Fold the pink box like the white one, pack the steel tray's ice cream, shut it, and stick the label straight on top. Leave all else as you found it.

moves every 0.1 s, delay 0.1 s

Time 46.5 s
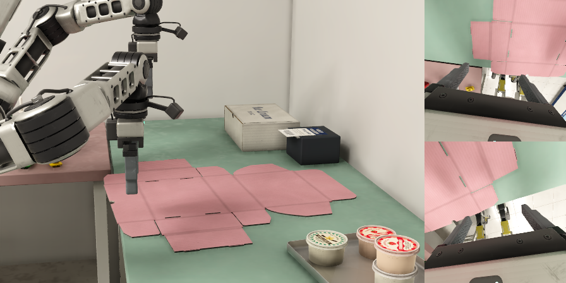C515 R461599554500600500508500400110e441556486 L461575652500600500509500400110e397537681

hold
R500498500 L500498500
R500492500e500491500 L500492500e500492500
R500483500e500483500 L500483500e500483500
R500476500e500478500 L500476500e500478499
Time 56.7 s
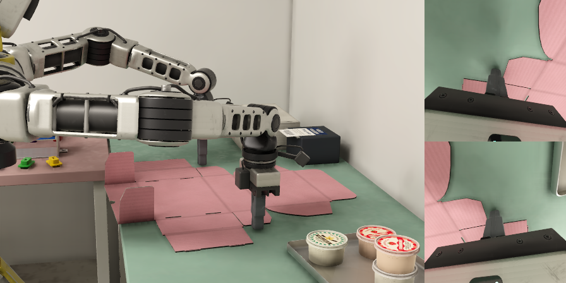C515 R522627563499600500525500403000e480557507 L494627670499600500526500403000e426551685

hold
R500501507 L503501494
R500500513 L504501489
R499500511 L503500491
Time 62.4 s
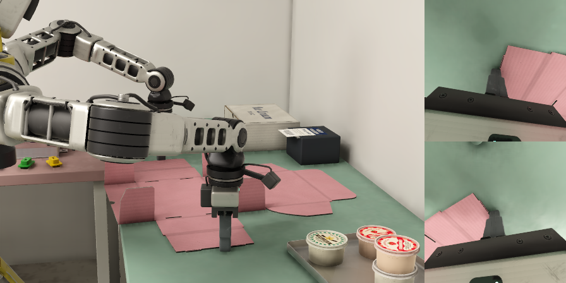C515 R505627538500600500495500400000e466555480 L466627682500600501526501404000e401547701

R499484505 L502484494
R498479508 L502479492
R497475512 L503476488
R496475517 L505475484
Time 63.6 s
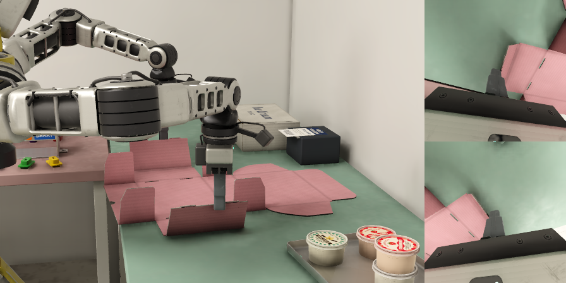C515 R503611546500600500496500400000e468549484 L468611674500600500526500404000e402540699

R504509483 L496509517
R503494489500501500500 L497493511500501500500
R500485504500507500500 L500481494501508499500
R497485519500514500500 L504479476502515499500
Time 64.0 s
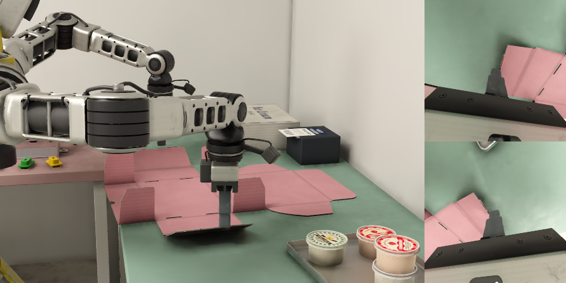C515 R505615539500600500495500400000e465551479 L466615681500600500526500403000e399542701

R496489528500516500500 L505482465503518498500
R495492530500517500500 L504487462503519498500
R495495531500517500500e513491522 L504491460502519499500e518488488
R495498532500517500510 L504494458502519499500e521488485
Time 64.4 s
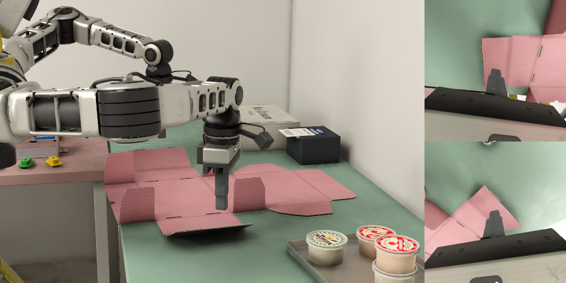C515 R503609549500600500473500404000e469549486 L467607668503600504501504400000e403538698

R494501533500516500506 L503496457503519498500e521490484
R494502534500516500507 L503497456503519498500e522493483
R495502534500517500500 L502498457502518499500e522494483
R495503534501517500506 L499500457502518499510e521494482
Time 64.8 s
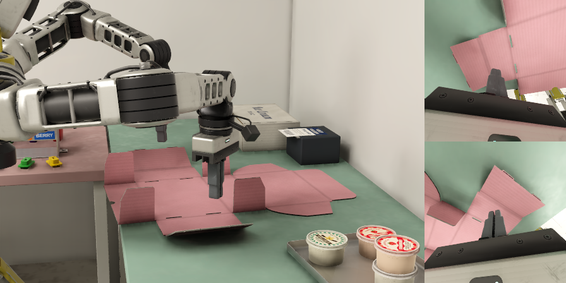C515 R501609564500600499450499413002e475546497 L469605649507600507473508404000e412534691

R496504532501517500500 L495503458502519498509e520495481
R497506531500517500504 L491506459502519498506e519496480
R499508531500517499500 L488509460502519499500
R500511530500516499504 L486511461502519499509
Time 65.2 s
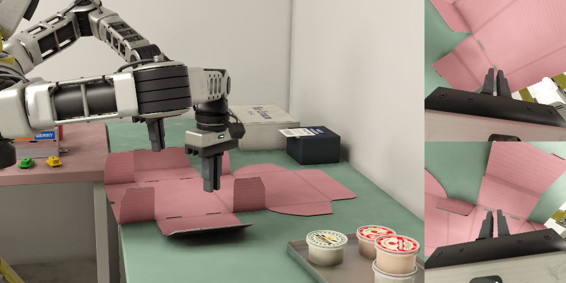C515 R499611578500600500430500429010e480545509 L467606631511599508447512416015e421531683

R501513528500516500500 L485511461502519499500
R501514526501517500504 L485511461502518498509
R501514524501517500500 L485512461503518498500
R502515521500516500500 L485512462503519499511
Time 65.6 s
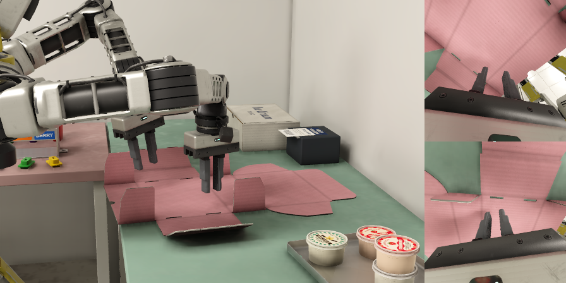C515 R499616590500600500414500449018e482548522 L461611614515599508426516434033e430532673

R503516517500514500500 L484514465502519499500e517501469
R502516513500512500500 L484516468502519498516
R501516508500509499500 L485518471502519498500
R501515505500505499503 L486518476502517499500
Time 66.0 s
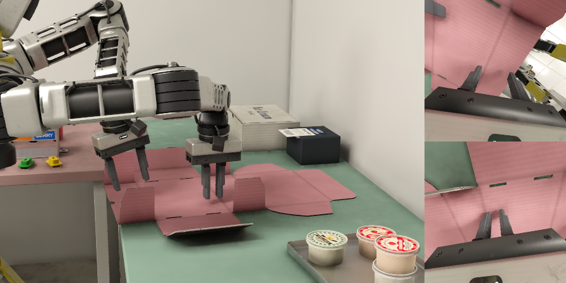C515 R500623598499600500405499469018e483552530 L454617598520598507411521459060e438532659

R501508502501502500500 L491511486501510500500
R501505500 L497504496500504500500
hold
L501500501
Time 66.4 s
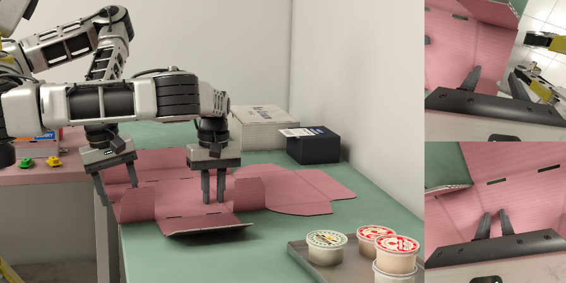C515 R500626599500600500404500473021e483553531 L450622591522597506406522474060e441535652

hold
hold
L502510501
L504519501
L506515501
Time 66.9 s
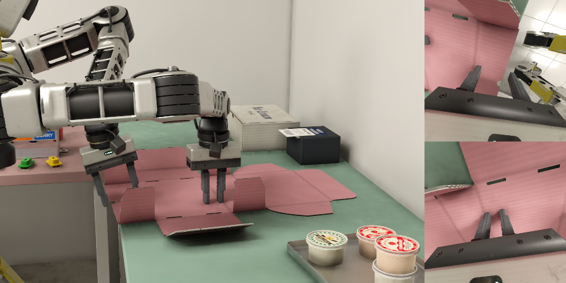C515 R500626599500600500404500473021e483553531 L451623592522597506406523474060e441536652

L508503502
L507491502498500499500
L506483501496500499500
L508477502494501498500
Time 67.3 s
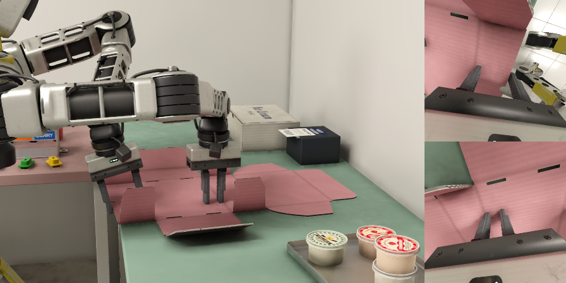C515 R500626599500600500404500473021e483553531 L453626592522597505406522474060e442538653

L512474503492502498500
L517473504491502497500
L522475506492502496500e485492524
L527479507493501496500e487495520
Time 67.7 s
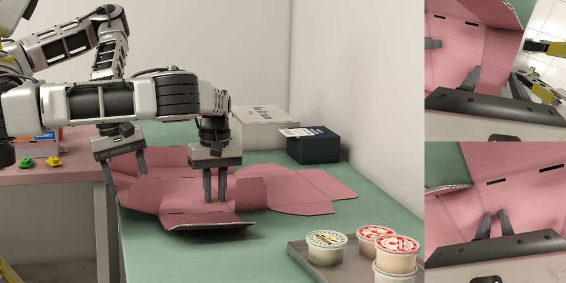C515 R501625600501600501403501474020e483553531 L456615593523597493406521474061e437535663

L530484507495501498500e491500516
L529495507496500505500e498509510
R496505499499500501500 L523505506496500511460e503516506
L504510501496500513460e504516503
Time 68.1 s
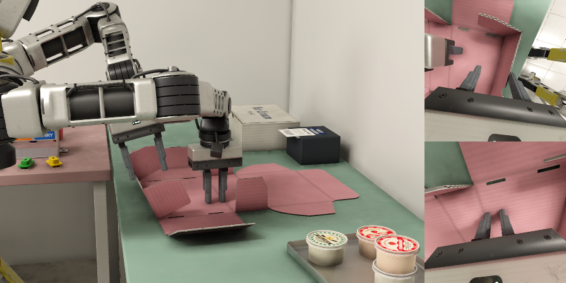C515 R501626600501600501404501474020e483554531 L466609596522596485405518474060e433535670

L486510497496499512460e503512501
L486507497498499508479
L495505499
hold
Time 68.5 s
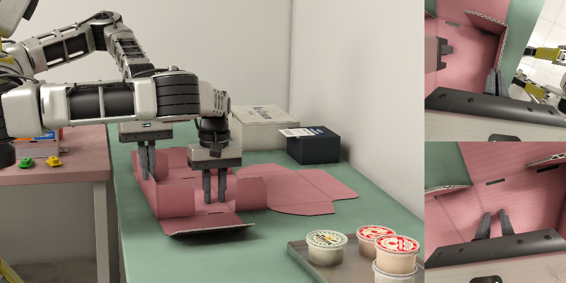C515 R501626600501600500403501474020e483553532 L465612595507598480404501473002e434540671

hold
hold
R500496498500499501540 L498505500500500502500
R504487498500499501540
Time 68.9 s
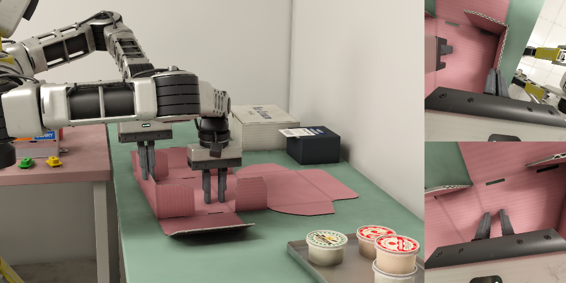C515 R501626600501600500403501474020e483553532 L465612595507598480404502473002e434539671

R515481499500500500540
R524483500500500500539
R530488497
R531492492
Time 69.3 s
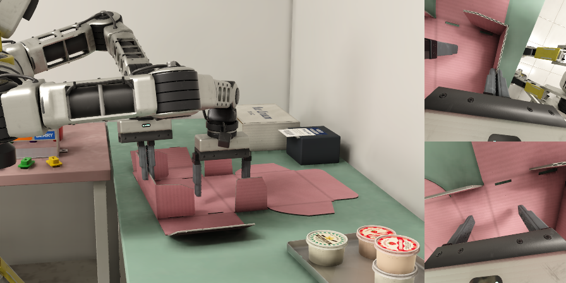C515 R506620599500600500403500474099e482551532 L465612595507598480404502474002e434540671

R526496485
R520500480
R513502476
R506502475
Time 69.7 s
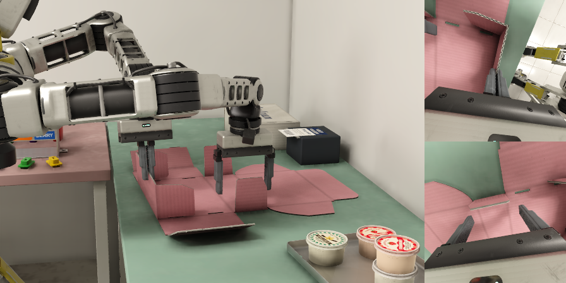C515 R517618593500600500404500474099e483552531 L465612595507598480404502474002e434539671

R495501481
R487499490e499494485
R486493495e498489489
R487487497e498489492
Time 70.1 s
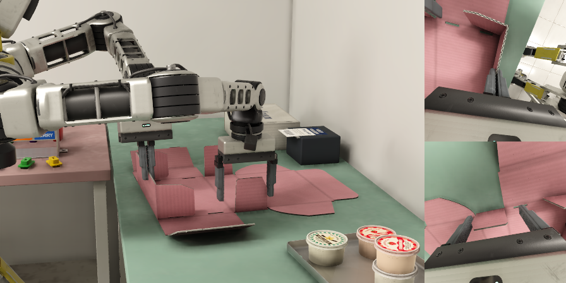C515 R516618585500600500404500474100e482551523 L465612595507598480404501474002e434540671

R484484496
R480483495499500501496
R476484494
R472486493499500502489
